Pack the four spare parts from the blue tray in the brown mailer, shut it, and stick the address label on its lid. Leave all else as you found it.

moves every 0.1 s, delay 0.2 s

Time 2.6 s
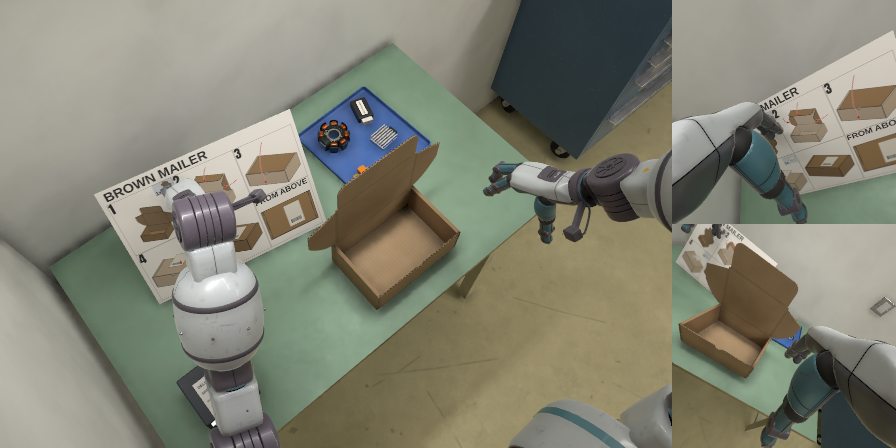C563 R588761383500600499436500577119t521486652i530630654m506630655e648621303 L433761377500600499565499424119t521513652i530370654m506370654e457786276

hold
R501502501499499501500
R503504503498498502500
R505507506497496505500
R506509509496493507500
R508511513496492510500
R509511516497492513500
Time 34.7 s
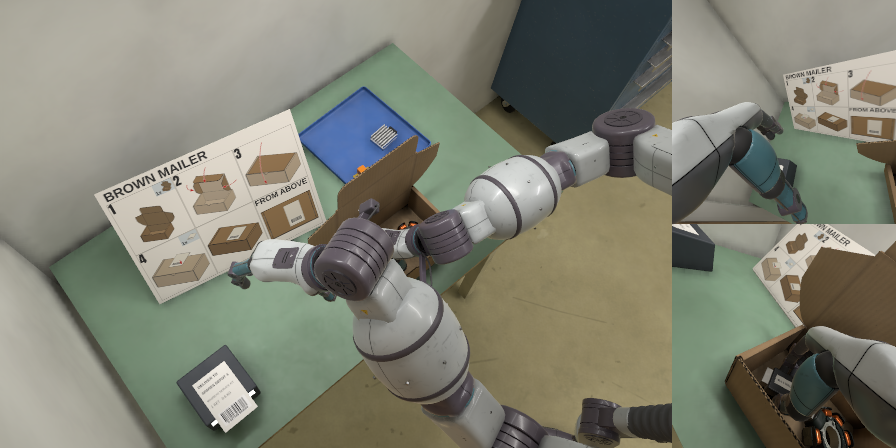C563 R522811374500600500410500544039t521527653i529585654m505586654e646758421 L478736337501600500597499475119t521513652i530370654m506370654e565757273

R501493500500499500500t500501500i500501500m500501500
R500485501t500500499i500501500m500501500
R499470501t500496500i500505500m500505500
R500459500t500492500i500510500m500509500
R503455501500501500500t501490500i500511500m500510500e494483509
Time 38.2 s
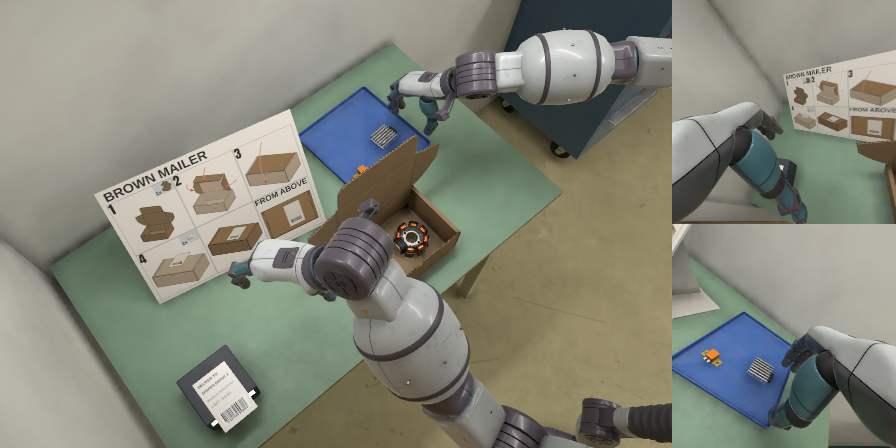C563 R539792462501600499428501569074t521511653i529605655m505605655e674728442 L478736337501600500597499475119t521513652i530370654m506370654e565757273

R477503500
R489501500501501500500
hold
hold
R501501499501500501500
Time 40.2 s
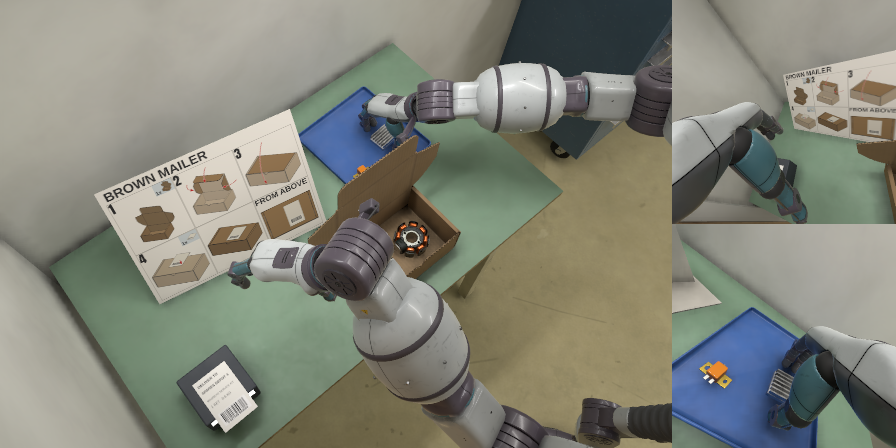C563 R528811462500600500431500572074t521511653i529605655m505605655e661741435 L478736337501600500597499475119t521513652i530370654m506370654e565757273

hold
Rt500503500i500498500m501498500
R500500500500501500500t500507500i500495500m501495500
R500500500500500500500t500510500i500491500m500491500
Rt500511500i500490500m500490500
Rt500511500i500489500m500489500
Rt500509500i500489500m500489500
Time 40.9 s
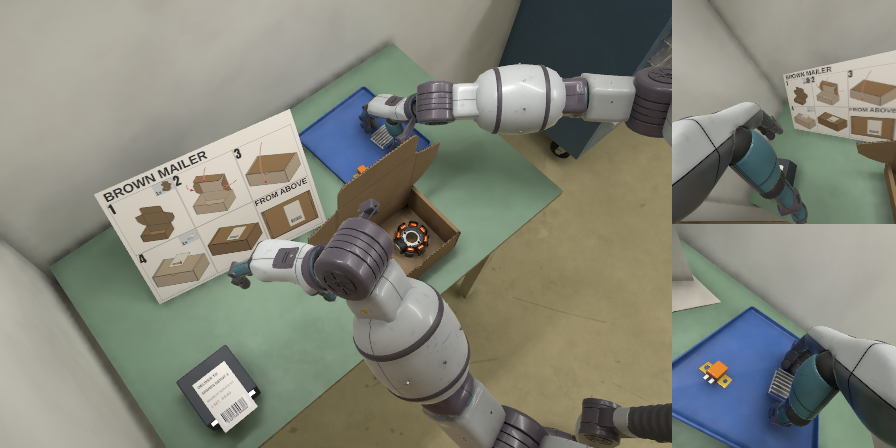C563 R528811462500600500431500572059t521519653i529598655m506598655e661741435 L478736337501600500597499475119t521513652i530370654m506370654e565757273

Rt500509500i501489500m500489500
R500499500t500498500i501500500m500499500
R500493500t501511497i500494498m500497498
R501485499t502525494i499486496m500494497
R504474498500499500500t503534490i499480494m500490496
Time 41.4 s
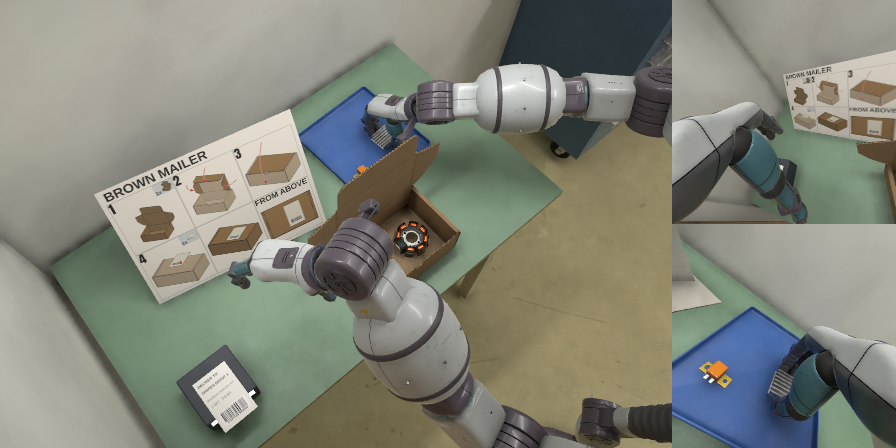C563 R528810461500600500431500572042t522526653i530588654m506588655e661741435 L477736337501600500597499475119t521513652i530370654m506370654e565757273

R509468495500498500500t503532491
R521469488500496500500t503533490i500477494m501487496
R534476480499494500500e536473515
R542480476499493499500e543467516
R544480475499493499500e544462514
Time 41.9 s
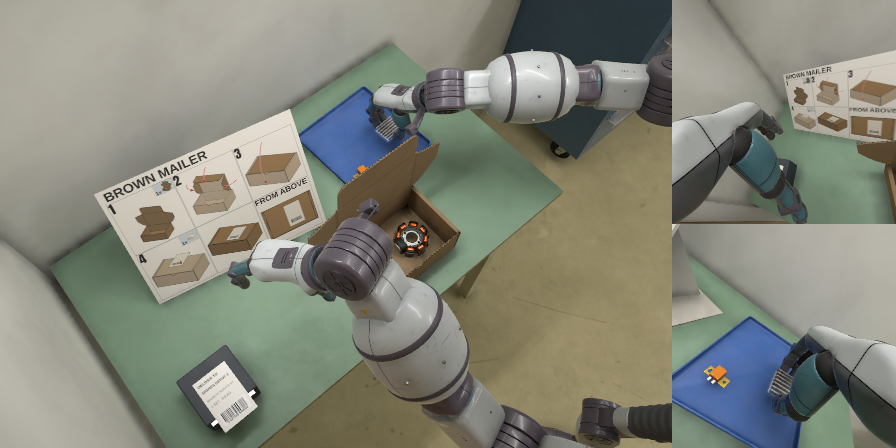C563 R534797458500600501428499569038t522528653i530587654m506587654e672732440 L477736337501600500597499475119t521513652i530370654m506370654e565757273

R544482474499492499500
R544481475499492500500
R545482474499492499500
R544481474499492499500
R541482473499493499500t503532491i499479494m500489497
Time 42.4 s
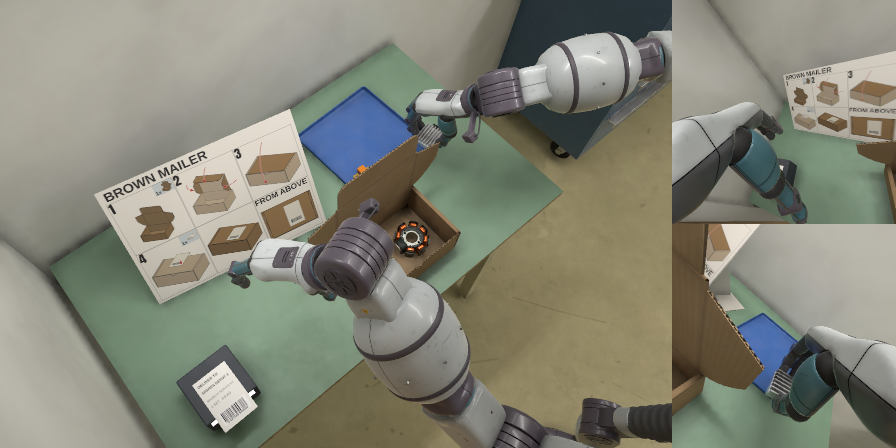C563 R557787444500600501419499558038t522528653i530586654m506587654e694709446 L477736337501600500597499475119t521513652i530370654m506370654e565757273

R537483472498494499500
R529486467498495499500
R519489463499496500500
R507495457
R497498453499499499500t502531491i500480495
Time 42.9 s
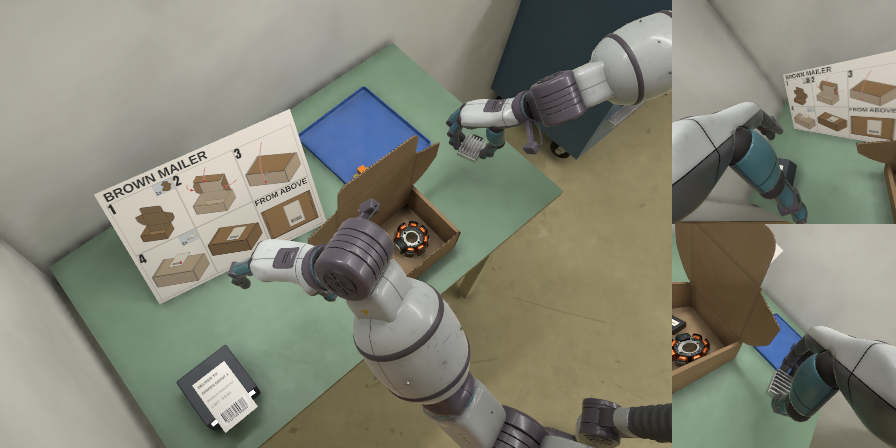C563 R576778428500600501413499549038t522528653i529586654m506587654e705685446 L478736337501600500597499475119t521513652i530370654m506370654e565757273

R487501452
R480502454
R473503458t503530492e465566497
R468504462i500481495m500490497e458566492
R461506467e452563488
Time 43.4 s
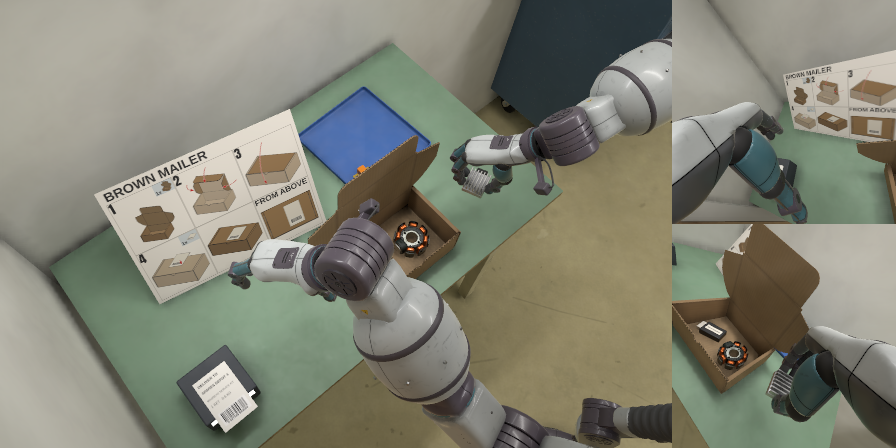C563 R571777404500600500412500548038t521528653i529586655m506587655e694710446 L478736337501600500597499475119t521513652i530370654m506370654e565757273

R456506471500499500500
R453508474500498500500t502529492m501490497
R452508475
R452508475500498500500
R453508475
